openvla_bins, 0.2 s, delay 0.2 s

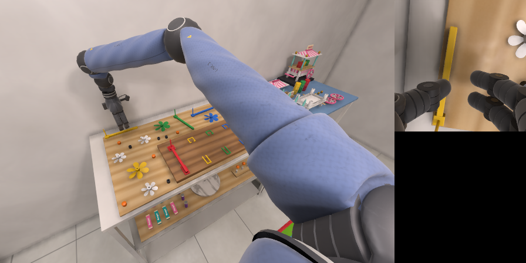R -421 -38 914, 1 75 66, 60 52 -61, 22, tips 0 -23 176, 15 22 178, -15 21 178. Base. Head -28 41. Camera 659, 0 -75 -66

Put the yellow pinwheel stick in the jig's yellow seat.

127 131 131 129 129 128 38 128 128 128 128 128 128 128 128 128 128 128 128 128 128
